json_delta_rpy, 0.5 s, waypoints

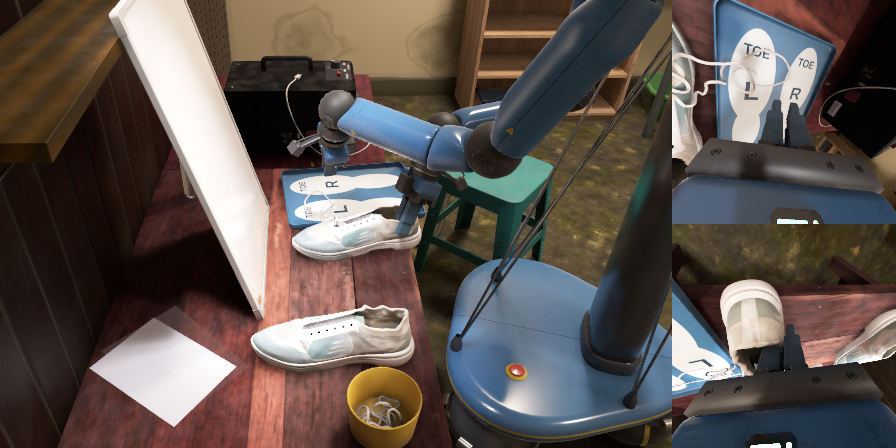R 383 72 57, 24 39 -89, -58 79 19, 9. L 575 -24 119, 21 -43 -88, 46 -75 48, 11. Base. Camera 239 1090 825, 22 -77 -60, -96 -28 1

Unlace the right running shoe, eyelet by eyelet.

{"right": {"position": {"x": -0.4, "y": -0.5, "z": -3.8}, "rotation": {"roll": -0.3, "pitch": -0.1, "yaw": 0.0}, "grip": 0.00}, "left": {"position": {"x": -106.4, "y": 118.2, "z": -14.8}, "rotation": {"roll": -2.0, "pitch": 14.8, "yaw": -3.1}}, "base": {"forward": 0.0, "left": -0.1, "turn_left": 0.0}}
